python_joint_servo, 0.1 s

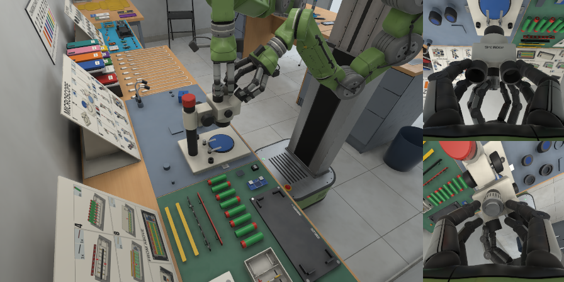R joints -28 57 37 15 128 142 -89, 606 102 269, -4 4 -100, -45 -89 -2, 43, tips 19 -30 147, 18 29 147, -18 29 147, -18 -29 147. L joints -20 -17 46 108 130 109 67, 555 95 246, 76 -1 -65, 1 100 0, 75, tips 19 46 146, 18 -45 146, -18 -44 146, -18 45 146. Torso joints 693. Base. Camera 892 616 614, -31 -65 -70, -90 43 0
right.servo_j([-0.496, 0.997, 0.654, 0.256, 2.228, 2.484, -1.562])
right.gripper.move(0.043)
right.move_thumb(0.019, -0.030, 0.147)
right.move_index(0.018, 0.029, 0.147)
right.move_middle(-0.018, 0.029, 0.147)
right.move_ring(-0.018, -0.029, 0.147)
left.servo_j([-0.346, -0.291, 0.810, 1.888, 2.277, 1.902, 1.177])
left.gripper.move(0.075)
left.move_thumb(0.019, 0.046, 0.146)
left.move_index(0.018, -0.045, 0.146)
left.move_middle(-0.018, -0.044, 0.146)
left.move_ring(-0.018, 0.045, 0.146)
torso.move(0.693)
base.move(0.000, 0.000, 0.000)

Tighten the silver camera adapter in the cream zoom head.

right.servo_j([-0.492, 1.008, 0.648, 0.247, 2.182, 2.526, -2.064])
right.gripper.move(0.040)
right.move_thumb(0.019, -0.027, 0.147)
right.move_index(0.018, 0.027, 0.147)
right.move_middle(-0.018, 0.027, 0.147)
right.move_ring(-0.018, -0.027, 0.147)
left.servo_j([-0.347, -0.292, 0.810, 1.890, 2.274, 1.902, 1.178])
left.gripper.move(0.060)
left.move_thumb(0.017, 0.021, 0.142)
left.move_index(0.026, -0.006, 0.137)
left.move_middle(-0.010, -0.006, 0.136)
left.move_ring(-0.010, 0.006, 0.137)
